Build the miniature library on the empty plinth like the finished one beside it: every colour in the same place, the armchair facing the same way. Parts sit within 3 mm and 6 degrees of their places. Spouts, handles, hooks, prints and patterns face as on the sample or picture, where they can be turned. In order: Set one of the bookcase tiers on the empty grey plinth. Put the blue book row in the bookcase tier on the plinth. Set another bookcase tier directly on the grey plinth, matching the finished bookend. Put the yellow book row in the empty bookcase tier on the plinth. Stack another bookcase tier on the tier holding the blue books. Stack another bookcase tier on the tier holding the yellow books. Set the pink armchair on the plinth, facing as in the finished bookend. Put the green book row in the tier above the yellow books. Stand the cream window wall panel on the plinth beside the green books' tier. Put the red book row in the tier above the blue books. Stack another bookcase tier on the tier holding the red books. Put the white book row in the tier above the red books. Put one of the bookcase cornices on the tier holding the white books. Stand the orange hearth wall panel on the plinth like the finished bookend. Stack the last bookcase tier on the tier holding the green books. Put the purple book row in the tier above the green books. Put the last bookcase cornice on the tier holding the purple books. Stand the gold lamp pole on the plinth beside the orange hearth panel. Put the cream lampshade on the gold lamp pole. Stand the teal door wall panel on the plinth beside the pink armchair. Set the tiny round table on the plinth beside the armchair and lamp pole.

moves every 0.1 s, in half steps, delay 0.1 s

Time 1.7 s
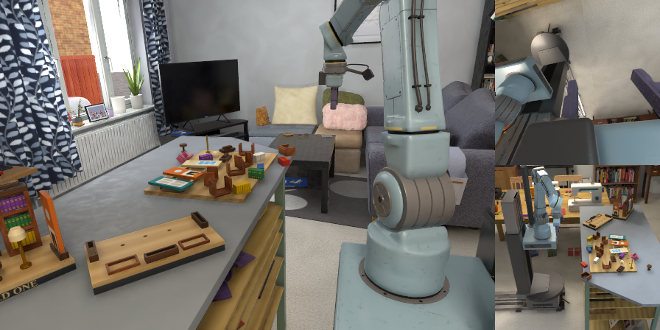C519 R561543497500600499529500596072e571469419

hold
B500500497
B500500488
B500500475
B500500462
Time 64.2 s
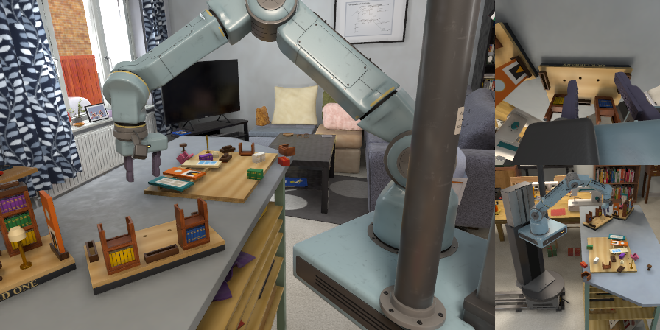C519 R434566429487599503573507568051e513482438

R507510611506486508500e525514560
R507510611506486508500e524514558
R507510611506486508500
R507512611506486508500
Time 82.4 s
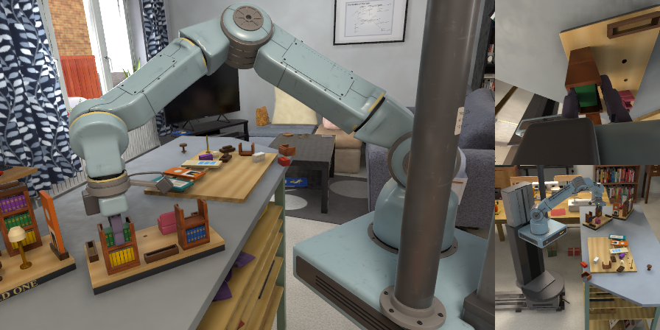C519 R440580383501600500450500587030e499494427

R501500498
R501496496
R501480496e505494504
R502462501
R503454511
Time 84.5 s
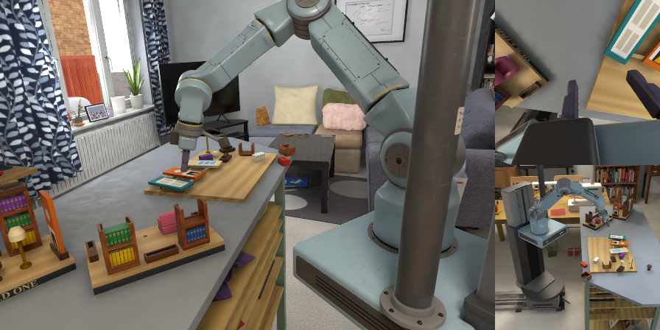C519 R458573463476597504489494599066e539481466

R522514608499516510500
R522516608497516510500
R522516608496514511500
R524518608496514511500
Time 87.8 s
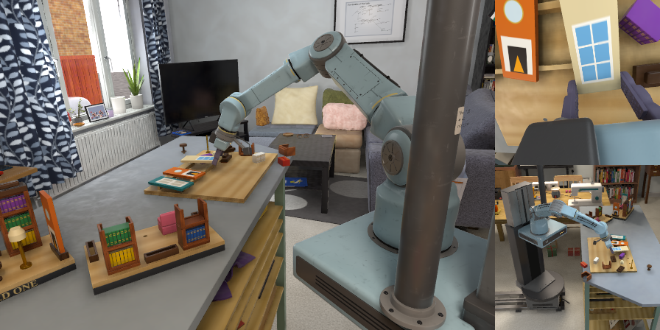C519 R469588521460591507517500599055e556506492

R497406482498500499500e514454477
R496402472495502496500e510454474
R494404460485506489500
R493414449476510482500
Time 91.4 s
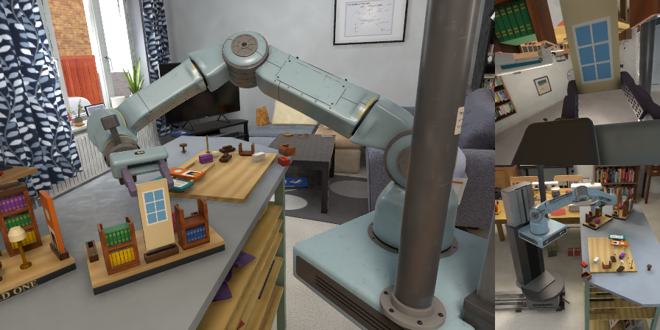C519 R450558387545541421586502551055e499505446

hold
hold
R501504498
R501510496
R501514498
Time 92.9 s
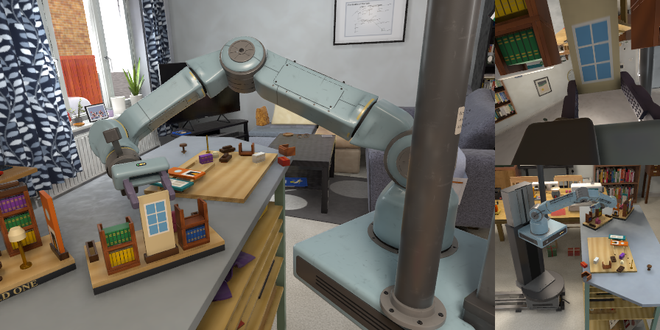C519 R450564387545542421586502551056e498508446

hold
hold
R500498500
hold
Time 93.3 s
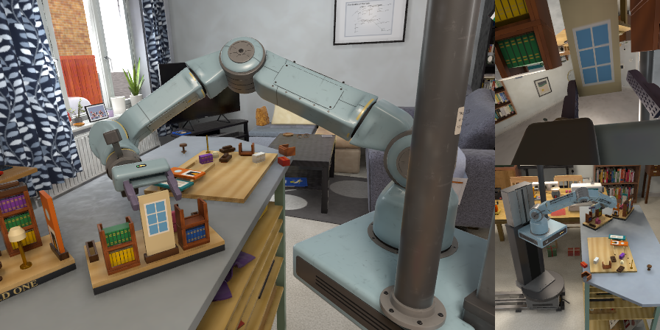C519 R450564387545542421586502551067e498508446

hold
hold
R496500499
R492496498
R491482501
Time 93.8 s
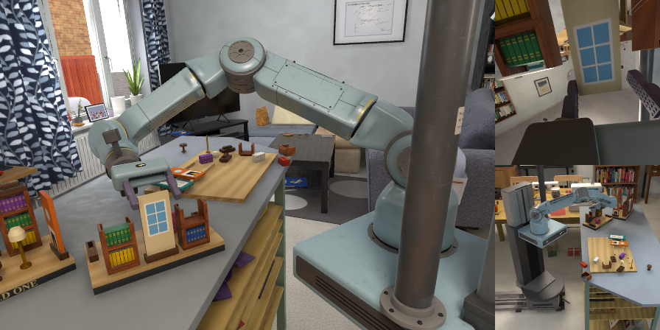C519 R450564387545542421586502551067e498508446

R493466510
R496454520
R498450527501500504493
R512462542501498511500
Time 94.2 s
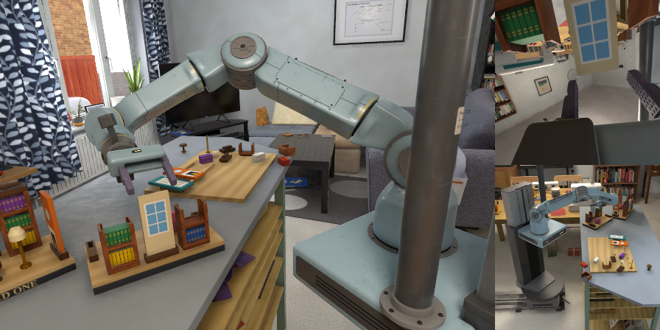C519 R448555390545542421586503551065e500505446

R526478557502496520500
R540490573504496528500
R545496582506494535500
R549502585506492535500e572462552
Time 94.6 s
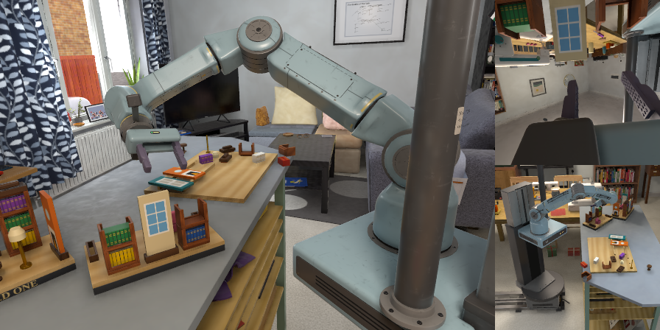C519 R455552403539551423584515553060e508498452

R549506589506490535500
R551510590507490536500
R550510585508490534500
R551510583508490534500
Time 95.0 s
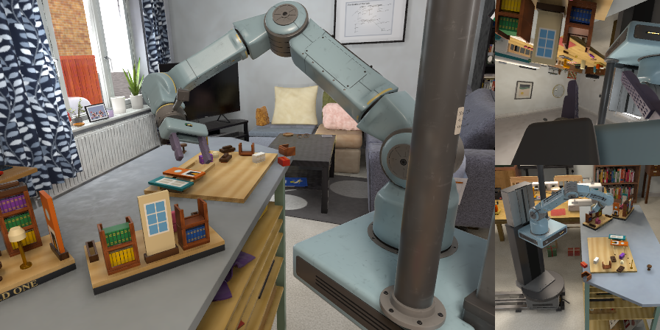C519 R466553422528564428573534559060e524490462

R551514590510490535500
R552514586511490533500
R550516585511488533500e574484530
R550516587511488533500e574490530
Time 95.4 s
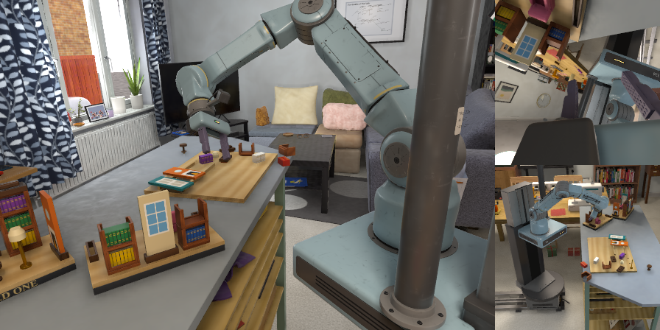C519 R477556440516574435557547567060e540484469

R551516590512488533500e576492526
R552516586513488531500
R554518588513486531500
R552520586514486530500
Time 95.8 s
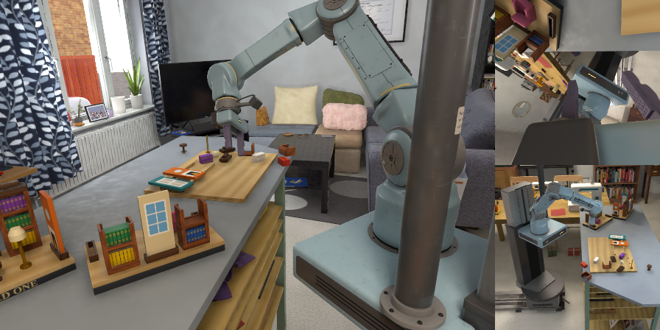C519 R490560462500583444535553578060e561482476

R552520588516486530500
R552520586516486530500
R552522588516486530500e577518522
R552522588516486530500e576524524
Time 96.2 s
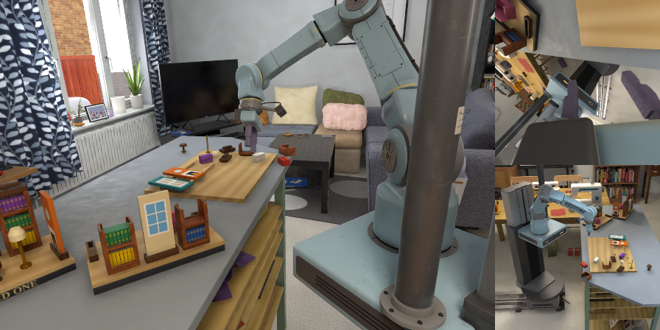C519 R501565481486587453514549586060e577484480

R552522586516486528500e573526521
R554524588518486529500e574530519
R552526588521486528500e570536518
R550528585521486528500
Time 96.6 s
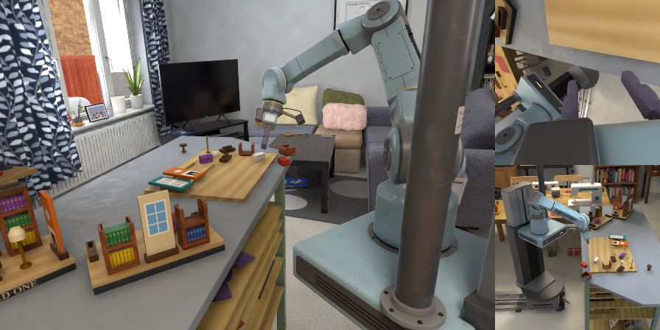C519 R511569498474588461497540592060e589489484

R552528588521486528500
R552530588521486526500
R550532585521486526500
R552538586523486526500
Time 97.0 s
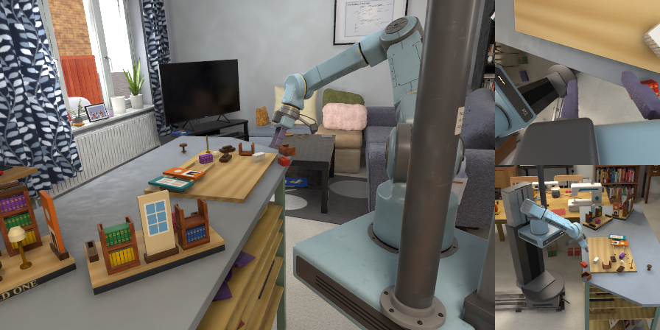C519 R522576516460587471479522595060e603498488

R548540580522488524500
R537542568519490519500
R529544555514492515500
R516538530508496509500
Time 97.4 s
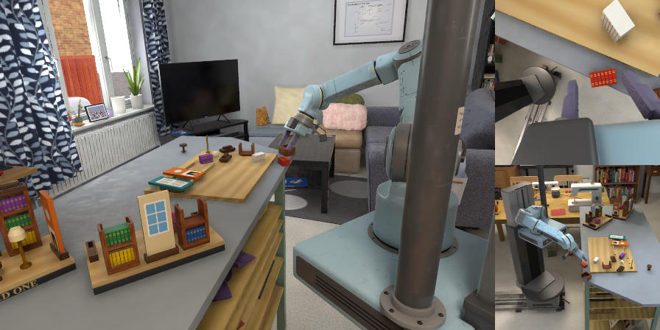C519 R533586534447582480468502595060e615516492

R505532512
R497518501
hold
hold
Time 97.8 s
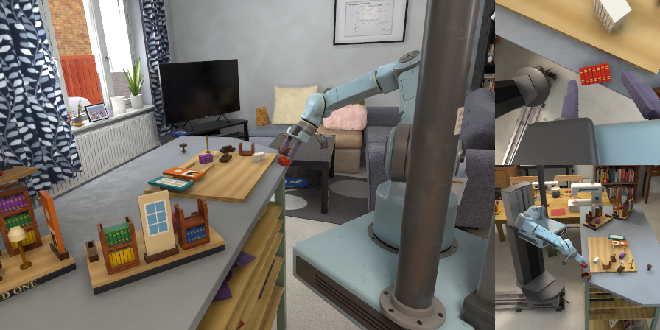C519 R533590536446582481468501595060e616519493

hold
hold
R496508501503502499500e499506502
R494518500503502497500e496510505
R492526499501502498500
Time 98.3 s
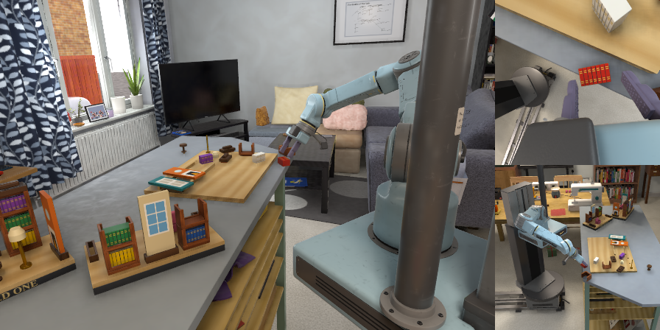C519 R532592536446583482468500595060e616520494

R494530498
R496526499
R496518499500500500484
R497508501
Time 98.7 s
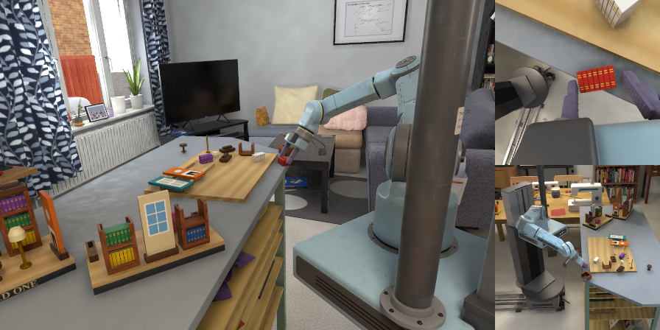C519 R531597535447583483469500595059e615523495

R499502504
R499500504
hold
R500500500500500500496
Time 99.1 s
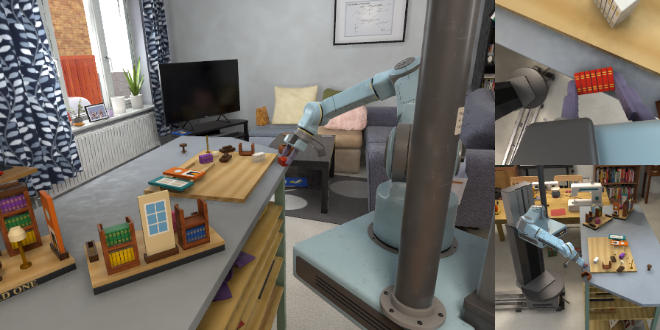C519 R531598536447583483469500595046e614524495

hold
R500496500
R500482500501500498500
R499466497499500496500
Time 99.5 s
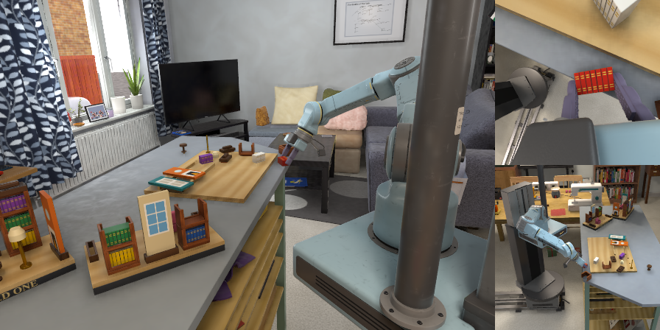C519 R531597536447583483469500595046e614523495

R491458489496504486500
R484458478493506475500
R475468467494506467500
R471478459494508465500
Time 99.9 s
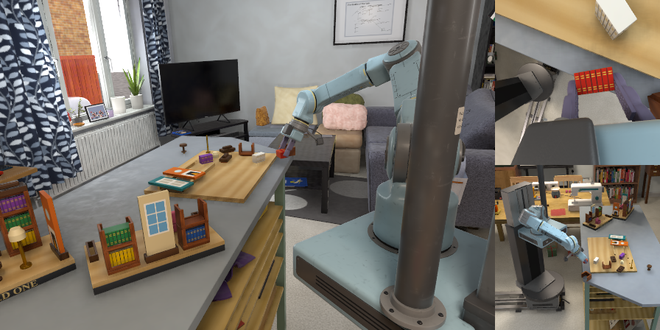C519 R529588533458589482473507596046e609513494

R468484456494508465500
R466488456494508465500
R466492456494508465500
R465494453495508463500e416470488
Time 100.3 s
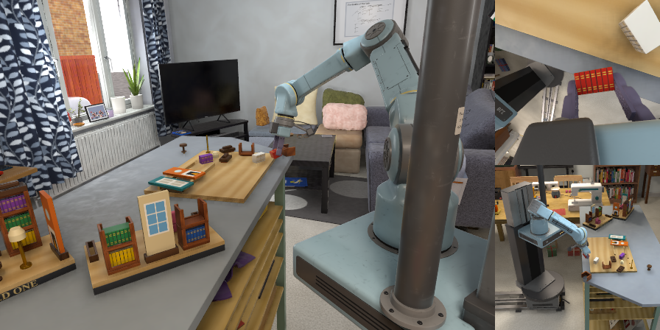C519 R522585523481596479482517597046e591500491

R465494453497510463500
R465496453499510464500
R467494454498508466500
R465496453499508464500
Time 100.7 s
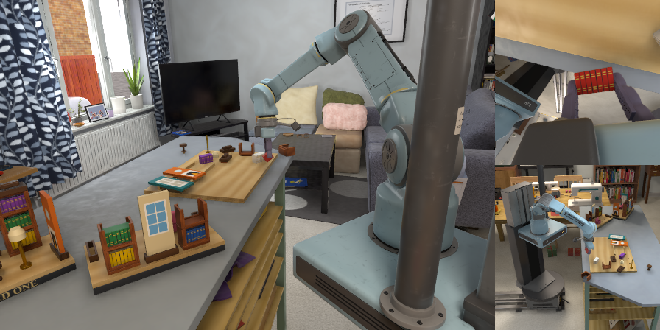C519 R514584513506597478495523597046e573494488

R465496453499508464500
R465498453501508465500
R467498454501508465500
R465498451501508465500
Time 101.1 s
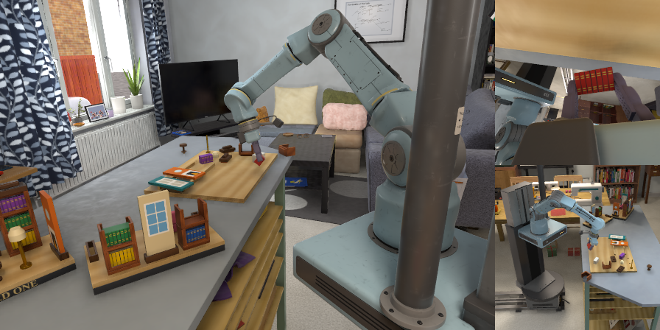C519 R506583503530592477508522597046e554493483

R465500453503508465500e424520480
R467500454503508463500
R467502454503508463500
R465504453505506464500
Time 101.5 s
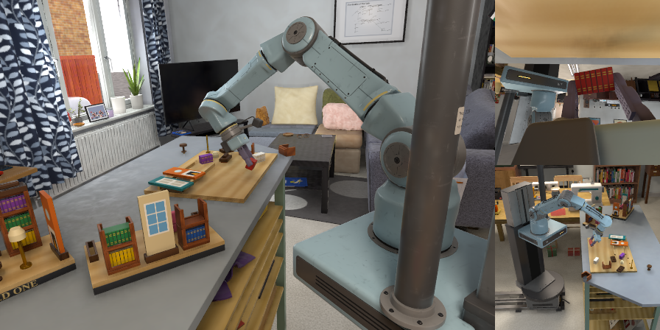C519 R499583493553581475519517597046e537497479

R466506456505506464500
R468510456505506466500
R472520462504506468500
R478528470505504470500
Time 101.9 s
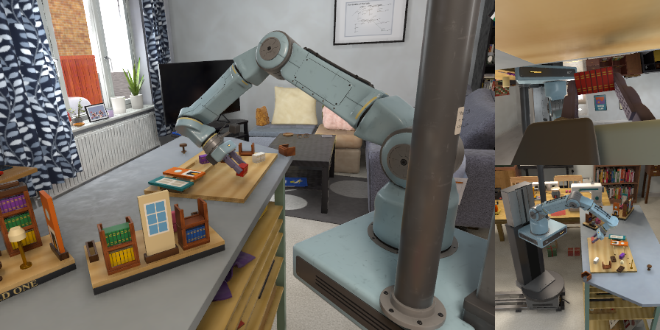C519 R492585483571566475527507596046e520504472

R490534484504502480500
R497534495501502490500
R500524500
R500512500
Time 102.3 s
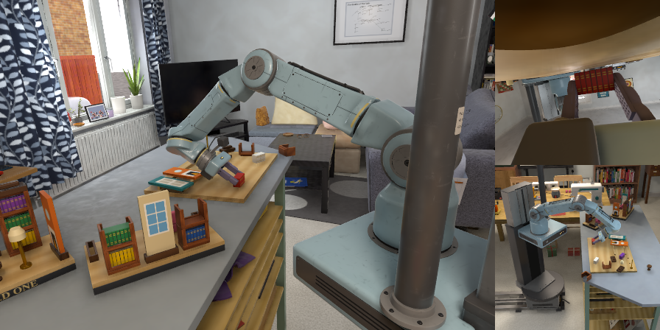C519 R489592480579556475530501595046e510514468

hold
hold
R500502500500500500511
hold
hold
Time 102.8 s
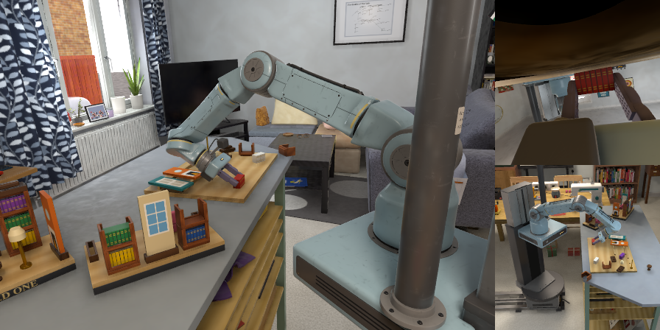C519 R489592480579556475530501595050e510515468

hold
R500500500
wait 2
R499498497
R497496495
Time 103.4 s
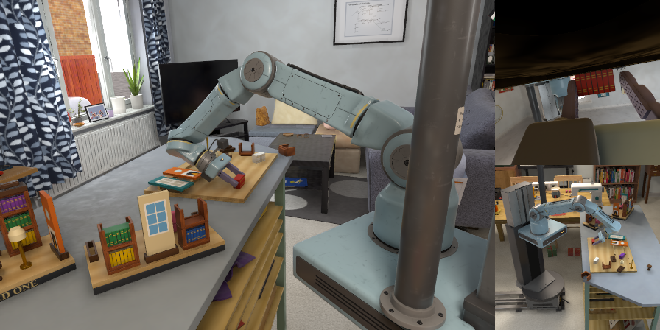C519 R489592480579556475530501595057e510515468

R492482498
R489468501501500503500
R491468503509504505500e511476497
R492474504519510506500e516476503
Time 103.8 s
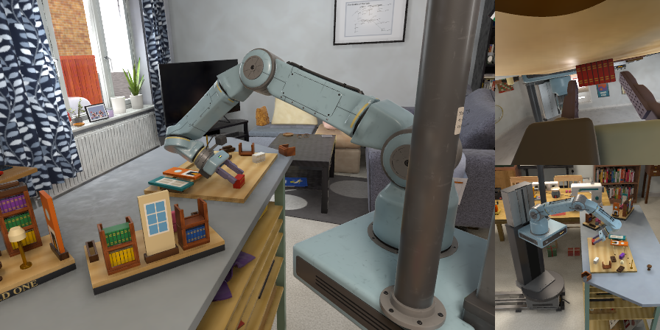C519 R488588479578558476530500595057e510512467

R494484505525516508500e520474504
R495494503526520510500
R499496504527522513500
R499496504527522513500
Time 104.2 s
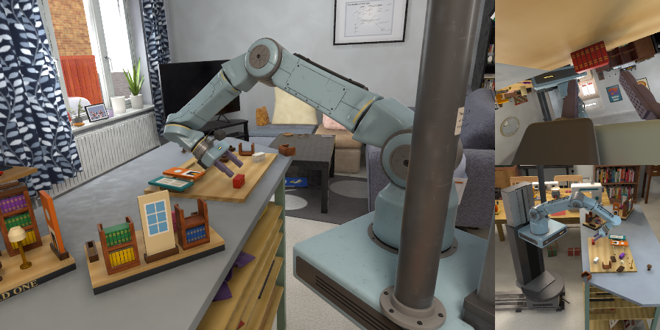C519 R486585480571567478542485589057e515506468

R499496504527524513500
R499498504527524513478
R500498506525524512500
R500498506525526512500
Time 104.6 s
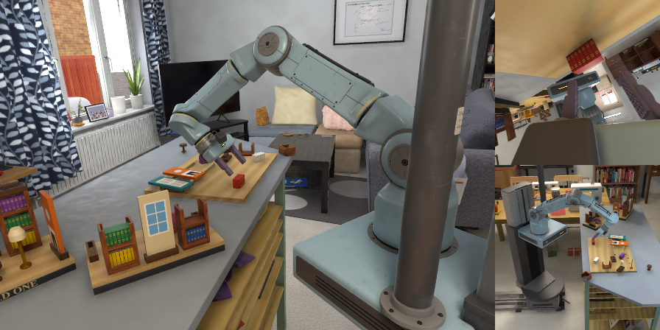C519 R486584481562576481557474578054e519501468

R500498506523526514500
R501496504523526514500
R502496507521528513500
R500496506520528515500
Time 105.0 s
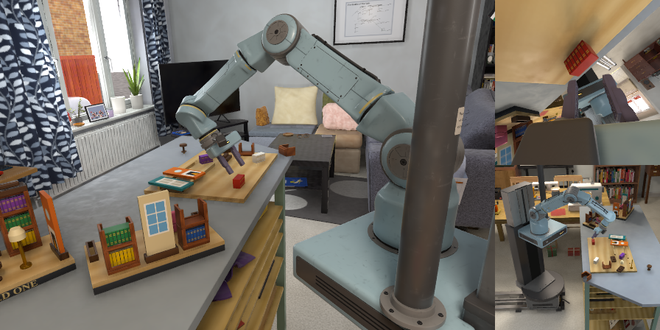C519 R487584482551585485573467560035e524495468

R502498507519528514500
R500498506519530514500
R500498506519530514500
R502496507516530516500e527478500
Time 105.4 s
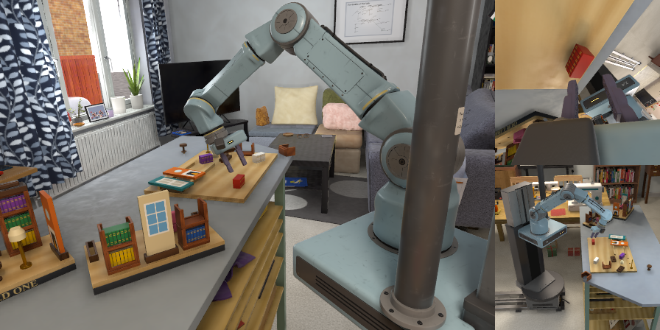C519 R487583484538592488587469537035e529489467

R502498507514530515500
R502500507514530515500
R501500504514530517500
R500500506511530518500
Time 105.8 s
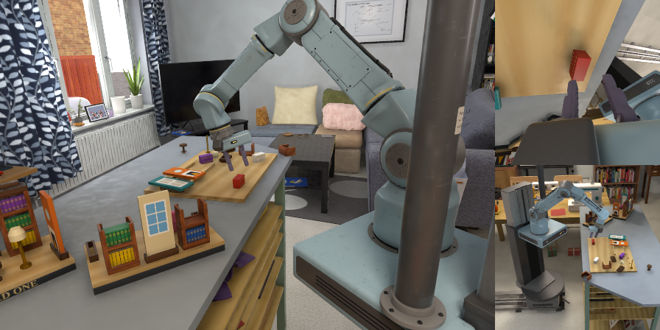C519 R487583485523597493597477510035e536483466

R500502506509532518500
R498504506510532516500
R499506502509532518500
R499508502507530517500
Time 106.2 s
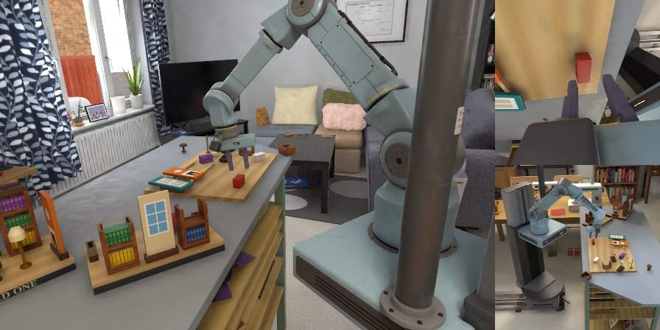C519 R487584486509599497598490485035e540480464

R499510502505522512500
R499514502502512507500
R500510500501504503500
R500504500
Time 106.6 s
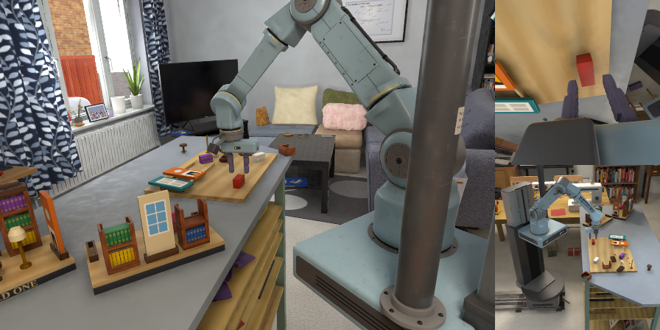C519 R487586486501600499596498471035e540479464

hold
hold
R502510501499502502500
R504520501497502503500
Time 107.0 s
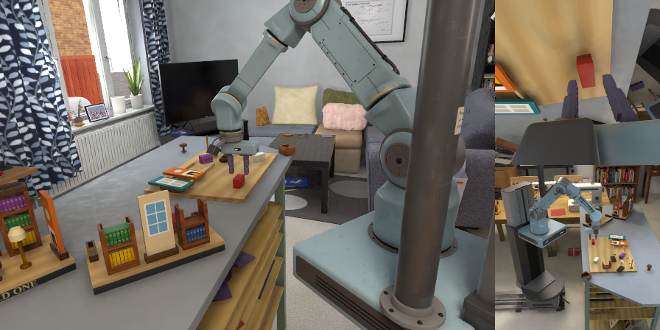C519 R487587486501600499596499471035e540479464

R504528501
R500530500e493518515
R499528497e492516512
R500520500500500500485e493512508
